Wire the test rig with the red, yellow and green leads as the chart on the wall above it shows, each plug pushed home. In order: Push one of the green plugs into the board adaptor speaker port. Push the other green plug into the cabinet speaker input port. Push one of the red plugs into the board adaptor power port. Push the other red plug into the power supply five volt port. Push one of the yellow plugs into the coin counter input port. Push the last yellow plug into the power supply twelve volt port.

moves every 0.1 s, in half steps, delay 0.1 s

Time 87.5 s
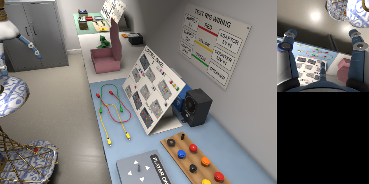C537 R386581399501600499489501599142t500418647i571541647m429541647e312520431

hold
B502499501
B506495502
B511490504
B517486506
B523482507
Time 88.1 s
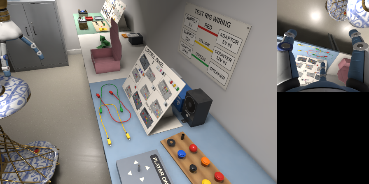C537 R390581398501600499488501599142t500418647i571541647m429541647e315520430

B528477509
B533473511
B537470513
B540469513
B544466514
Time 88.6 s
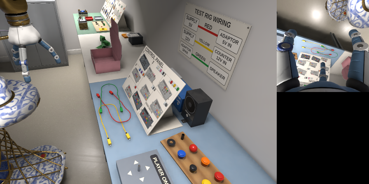C537 R411581390501600499484501599142t500418647i571541647m429541647e333520420

B545464515
B548462516
B548462516
B548462516
B547462516
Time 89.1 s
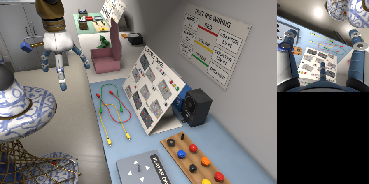C537 R442581380501600499478501597142t500418647i571541647m429541647e361520405

B546463516
B545464515
B542466514
B538469513
B534473512
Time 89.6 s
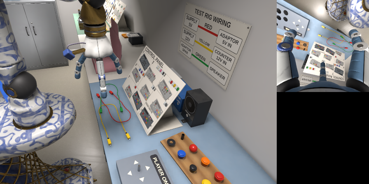C537 R472581373500600500472501596142t500418647i571541647m429541647e390520393

B530476510
B525480508
B520484506
B515488505
B509493503
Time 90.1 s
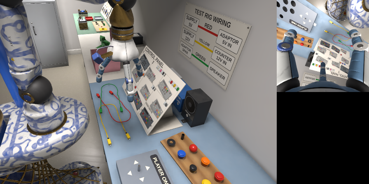C537 R489581369500600500469501595142t500418647i571541647m429541647e409520386

hold
hold
hold
hold
hold
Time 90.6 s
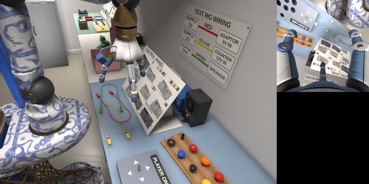C537 R491581369501600500469501595142t500418647i571541647m429541647e412520385

hold
Rt500505500i496498500m504498500
Rt500513503i490494502m510494502
Rt500526506i489494502m511494502
Rt500527504i489493501m511493501
Rt500520501i490494500m510494500
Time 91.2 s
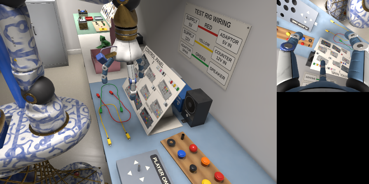C537 R491581369501600500469501595118t500438651i561535649m439535649e412520385

Rt500513499i491495499m509495499
Rt500511498i491495499m509495499
Rt500511496i493496498m507496498
Rt500510496
hold
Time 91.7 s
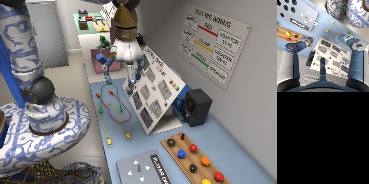C537 R491581369501600500469501595081t500462649i547527647m453527647e412520385

hold
R505500518500510500500
R511502537500522500500
R520502557500534500500
R524504572503544499500
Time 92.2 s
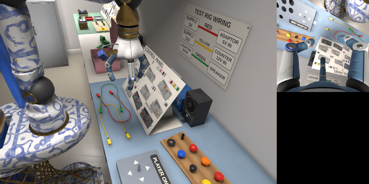C537 R493581374501600499480501598077t500466647i546526646m454526646e412520385

R526504583503552499500
R525504587501554498500
R527504588501554498500
R527504588503554499500
R529506590503554499500
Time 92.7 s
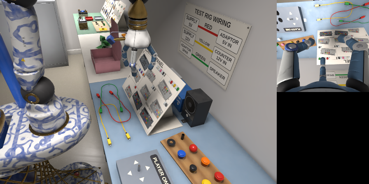C537 R500582398501600500529500596077t500466647i546526646m454526646e418521387

R529506590503556499500
R527504588503556499500
R527504588503554499500
R528504587503554499500
R530506588501554498500
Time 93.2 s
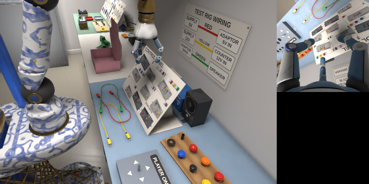C537 R508584423502600501573498568077t500466647i546526646m454526646e430523392

R533508583501550498500
R542510577502544501500
R559518562499530504500
R572524547497514508500
R570524533497506508500
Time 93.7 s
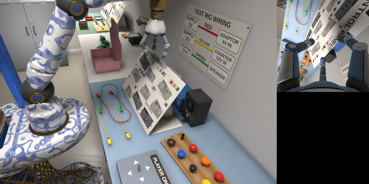C537 R521587443499600499593501536077t500466647i546526646m454526646e448532403

R556520521498502506500
R530510509
hold
hold
hold
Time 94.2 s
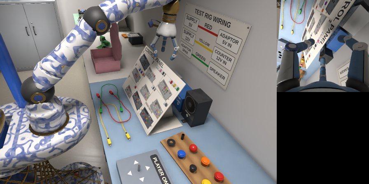C537 R530590447495600498594505534077t500466647i546526646m454526646e464547412

hold
hold
hold
R503520502501500503500
R508540506498500506500
R508552506497500508500
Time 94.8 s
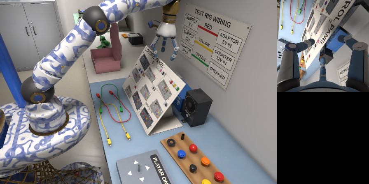C537 R530592447495600498594506534077t500466647i546526646m454526646e464547412

R504556505496500509500
R496548499495500514500
R492538497495500514500
R494520498
R497504501
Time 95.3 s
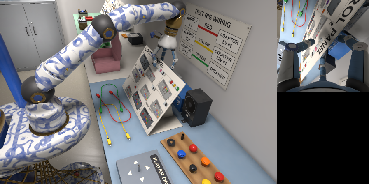C537 R531605448484599495593517534077t500466647i546526646m454526646e469554414

hold
hold
hold
hold
Rt500520500i482490500m518490500
Rt500523498i485491502m515491502
